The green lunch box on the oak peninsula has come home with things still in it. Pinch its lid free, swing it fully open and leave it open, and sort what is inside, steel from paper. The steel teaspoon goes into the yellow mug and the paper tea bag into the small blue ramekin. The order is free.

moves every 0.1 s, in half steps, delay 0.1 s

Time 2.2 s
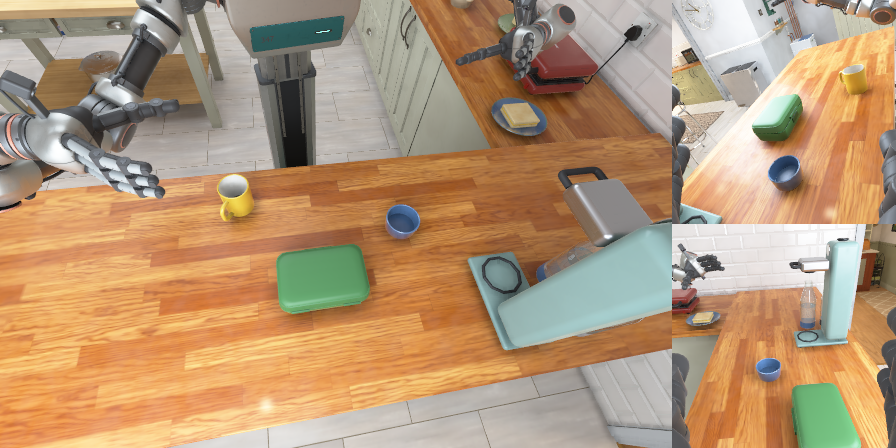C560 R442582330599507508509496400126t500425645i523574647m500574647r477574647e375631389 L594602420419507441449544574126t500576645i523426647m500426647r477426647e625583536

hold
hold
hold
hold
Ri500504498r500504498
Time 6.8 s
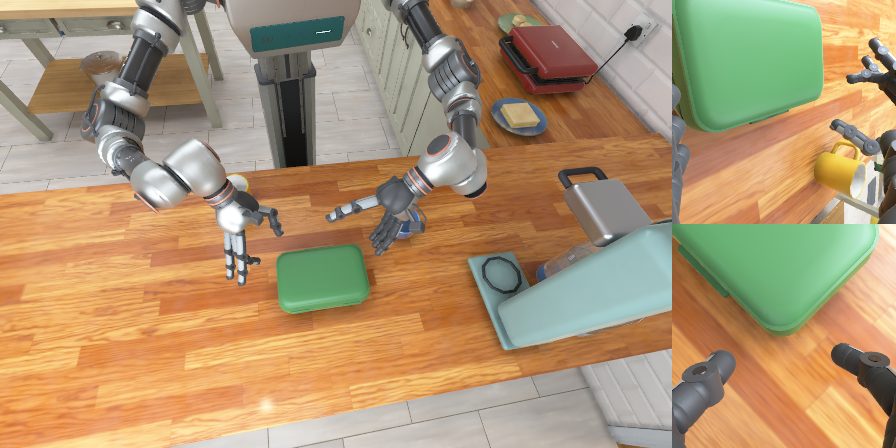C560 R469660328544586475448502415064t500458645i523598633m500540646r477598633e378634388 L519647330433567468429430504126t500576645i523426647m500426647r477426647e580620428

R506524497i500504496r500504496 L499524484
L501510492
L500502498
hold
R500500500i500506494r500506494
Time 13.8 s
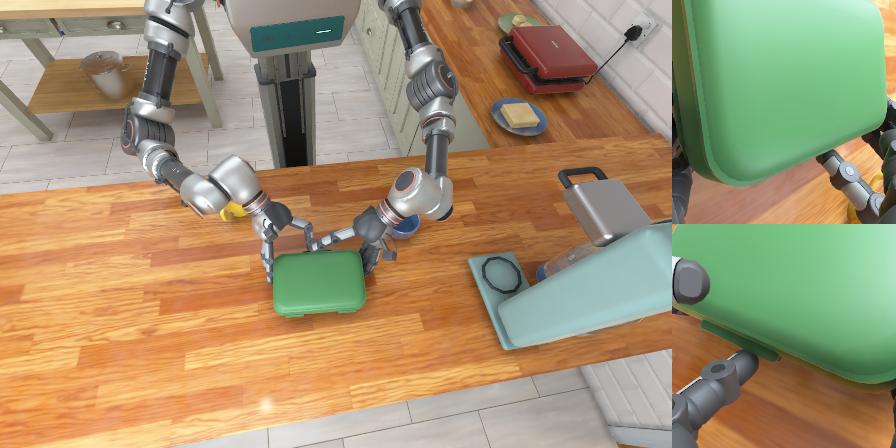C560 R487671329558571460422534447090t500474643i523593638m500582638r477579644e387650397 L511666325438571466424435502126t500576645i523424646m500423645r477432649e568625425

R524498502505494484500 Lm500530508r500500499
Li500520506m500531508r500499499
Rt500507497m500439506r500499501 Lm500532508r500498499
R518502504501490490500t500502499i500497502m500446508r500500501 L472506504i500521507r500497499
R511508507492484495500t500498500i500498501m500453509r500503499 L476506504501506514500m500533508r500497499
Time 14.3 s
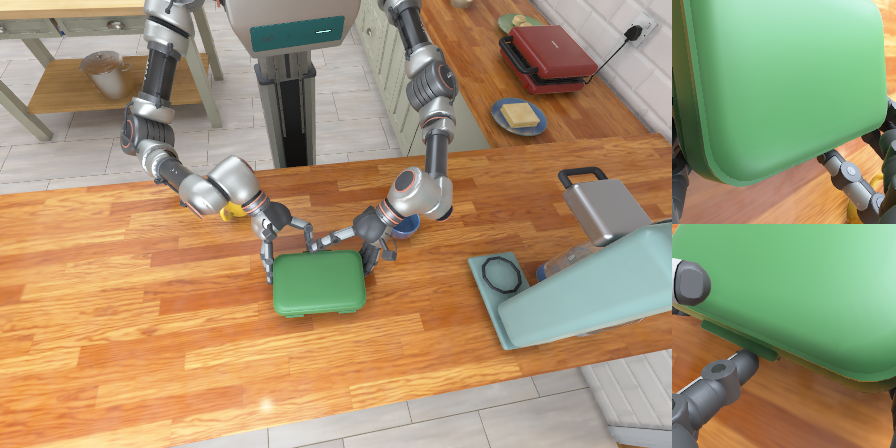C560 R487671329559571460423534447090t500474643i523592638m500582639r477579645e387650397 L511666325438571466424435502126t500576645i523424646m500423645r477431648e568625425

R501512508488478499500t500495501i500500499m500457509r500505497 L480504502i500522507m500533508r500496499
R493516507484474505500t500494501i500501499m500461509r500507496 L484498503m500534508
R488516505481474508500t500491501i500499500m500469508r500508496 L488496503
R484514501481474510500i500499500r500508496 L492494503499506510500r500499500
R490510499488480505500i500501500r500506496 Lm500526505
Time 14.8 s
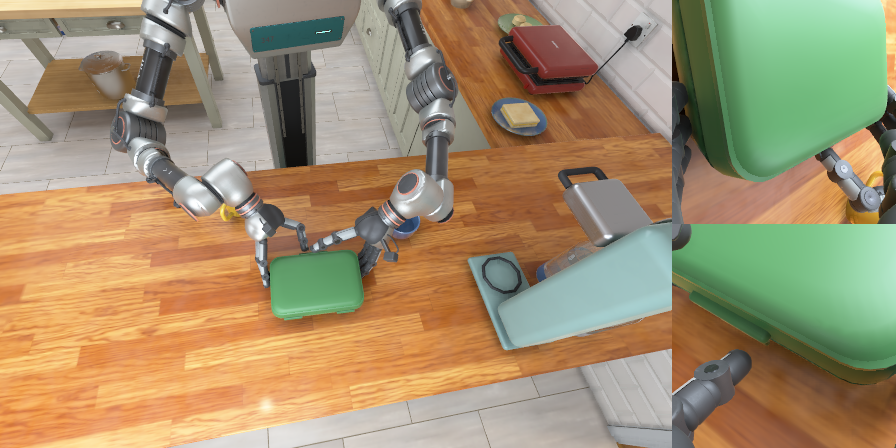C560 R481675329558570459431516429091t500466644i523590638m500575642r477589640e380648399 L512667325435569467426432503124t500576645i523434650m500434650r477426647e568626425

R502504500496490500500i500503499r500504497 Li500510502m500521504
Ri500502499r500503498 Li500506501m500517503
Ri500503497 L488498501i500504501m500515503
R500500500500500500500i500504497 L500500500500500500500i500502500m500513502
Li500501500m500511502
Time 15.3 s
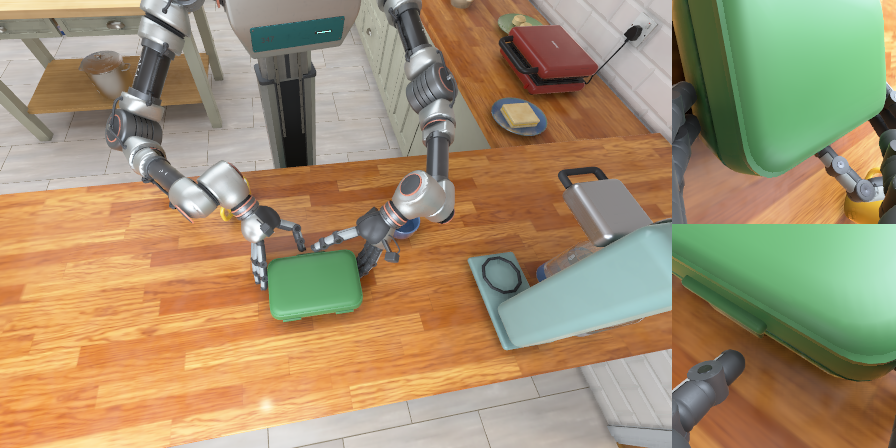C560 R480675328558570458432514428090t500464644i523592638m500572643r477593637e379648399 L512667325435568467427432503122t500576645i523435650m500436650r477426647e568626425

Rr500500499 Li500498500m500509502
Rm500483503 Li500496499m500507502
Rr500501499 Li500496499m500507502
Li500497499m500507502
Li500497499m500507502
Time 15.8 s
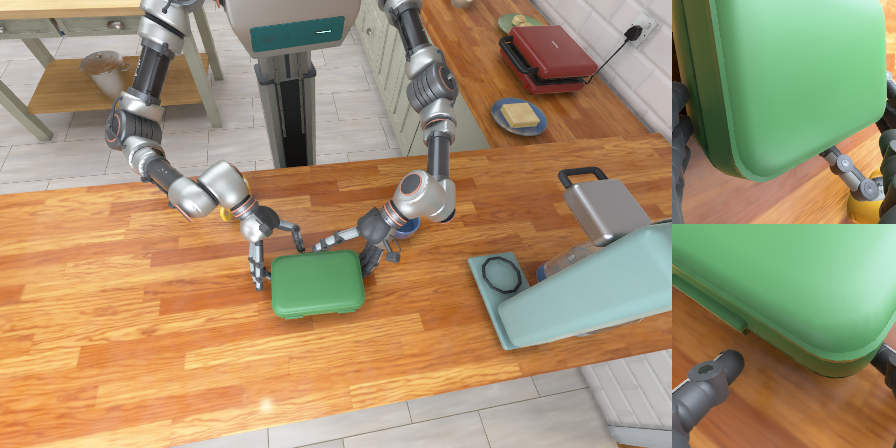C560 R480675328558570458431513429080t500464644i523597634m500562646r477593636e378648399 L513667325436569467426433503126t500576645i523430648m500431648r477426647e568626425

R502500502498494500500 L494496501500502504500i500497499m500507502
R496504498492486503500 L492494501497504508500i500498499
R489506493487480507500 L492494499497506510500i500498499m500508502
R481504488487482507500 L502490498497506506500
R479500486492488505500 L510488499496506502500
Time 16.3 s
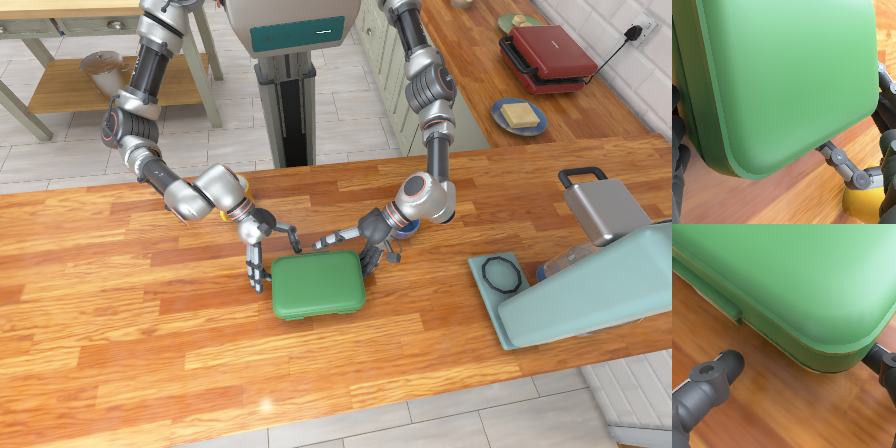C560 R478676327559569459438506422075t500464644i523597634m500557647r477594636e377647399 L512666325432566468429430506126t500576645i523426647m500427647r477426647e568626425

R487500493496494504500t500504500m500489500 L514488497496506502500m500507502
R496498500t500505500m500491500 L514490499498504502500m500504502
Rt500506499m500492499 L508494501m500500501
Rt500507499m500492499 Lm500499500
R500500500t500491500i500504496m500494499r500508494 Lm500498499
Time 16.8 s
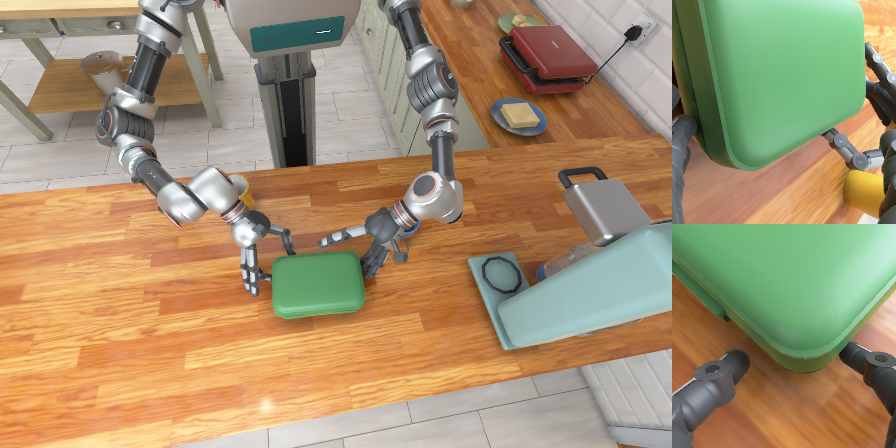C560 R475676325559569459441503419058t500468644i523597634m500544647r477594636e375645399 L515664325431565469430430510126t500576645i523426646m500432649r477426647e568625425

Rt500489501 Lm500497499
Rm500496500r500507494 Lm500497499
Ri500505496 Lm500497499
Rm500497500 Lm500497499
hold
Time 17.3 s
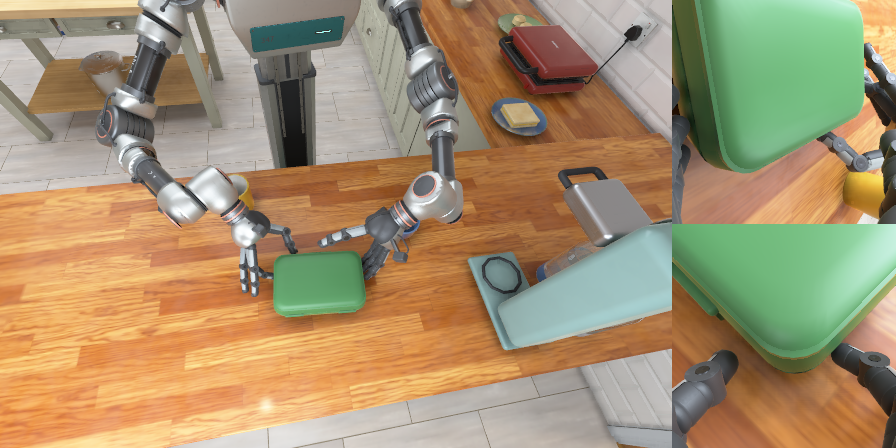C560 R475676325559569459441503419063t500459645i523598633m500539647r477602629e375645399 L515664325431565469430430510126t500576645i523426646m500428647r477426647e568625425

hold
Ri500502498
hold
Rm500501500
Ri500502498
Ri500503497
Rm500501500
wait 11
R510500503500506500500 L493500493500504500500
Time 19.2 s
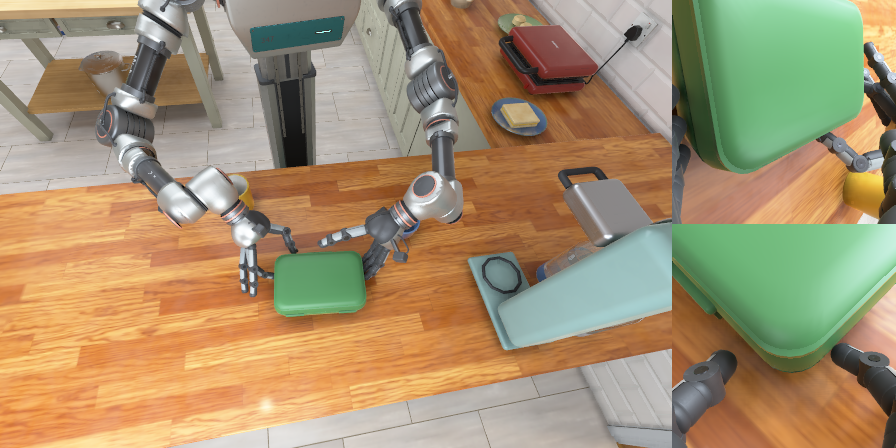C560 R475676325559569459441502419063t500459645i523601631m500539647r477602629e375645399 L515664325431565469430430510126t500576645i523426646m500426647r477426647e568625425

R520500506500512500500 L485500491500508500500
R530500507500518500500 L478500494
R539500509500522500500 L474500496i500503501
R549500514500524500500m500491500 L474502500i500506503m500507503
R555500515500524498500m500483501 L474502502i500510504m500510504
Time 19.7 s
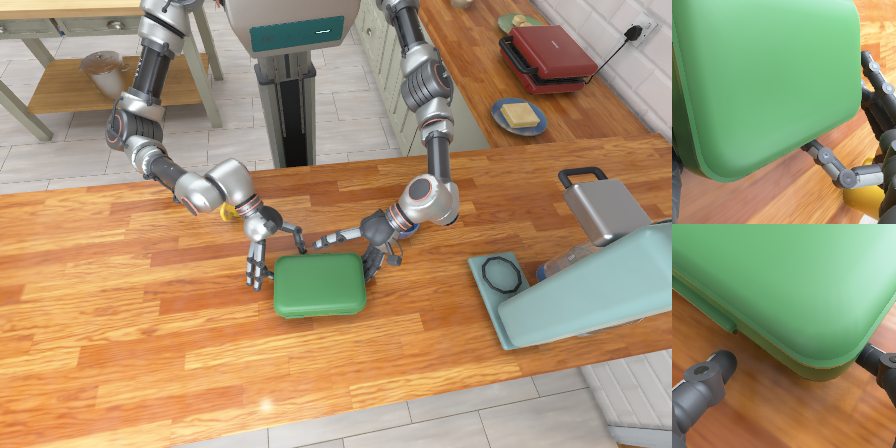C560 R482676327550570448426502432084t500459645i523601631m500560645r477602629e382649398 L512664323432567470428431511126t500576645i523417642m500417643r477422645e564623422

R555500517502520496500m500473502 L475502506i500513505m500514505r500504501
R555500519503512494500m500462502 L475502510i500516507m500517507r500506502
R553500519503504494500m500453502 L473502512i500520508m500521508r500509503
R550500520502500496500m500443502 L469502511i500523510m500524510r500511505
R545500516500496496500m500434500 L463502509i500526511m500528511r500513505
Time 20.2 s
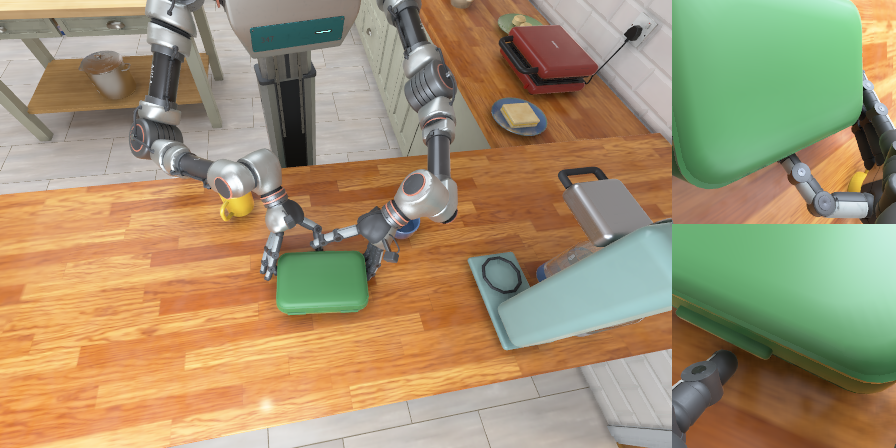C560 R490676330542570442416505446101t500459645i523601631m500578640r477602629e390653398 L512664324434569469426433511126t500576645i523413640m500412639r477418643e566623423

R541500512m500425498 L457502506i500530512m500530512r500516507
R537500509500490496500m500421496 Li500534513m500534513r500519508
R535498509m500420496 Li500537514m500537514r500521509
Li500540514m500540514r500523509
Li500543514m500543515r500525509
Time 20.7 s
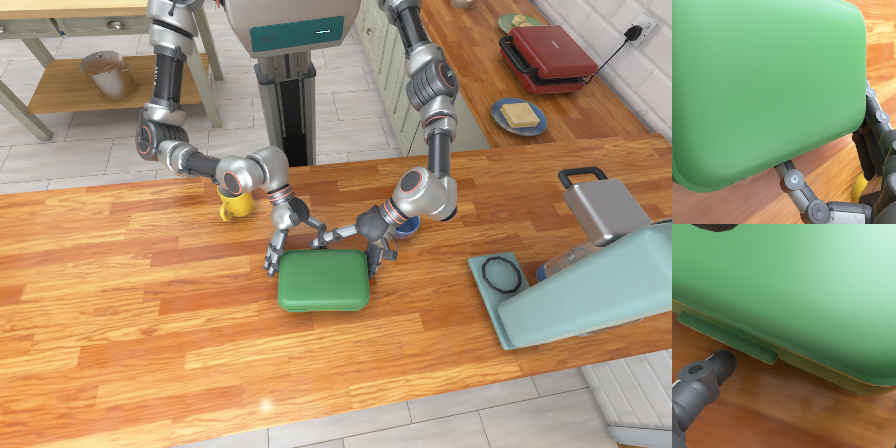C560 R492676331539570440414505449104t500458645i523601631m500580639r477602629e394655399 L512664325436570469424436510126t500576645i523413640m500412639r477417643e568623424

Li500545514m500546515r500526509
Li500547513m500549514r500527509
Li500549512m500550513r500527509
Li500550511m500552512r500527508
L449496506i500550511m500553512r500527508
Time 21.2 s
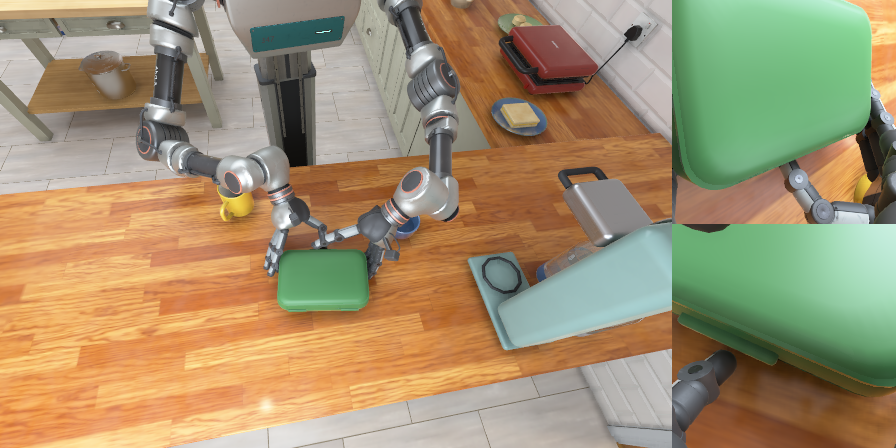C560 R491676331539570440414505450104t500458645i523601631m500580639r477602629e394655399 L513664325437571469424436509126t500576645i523418643m500417642r477422645e568623424

Li500551510m500553511r500527508
Li500551509m500552510
Ri500502498 Li500550508m500551509
Ri500502498m500418498
Ri500502498m500418498 Lm500550508r500522505
hold
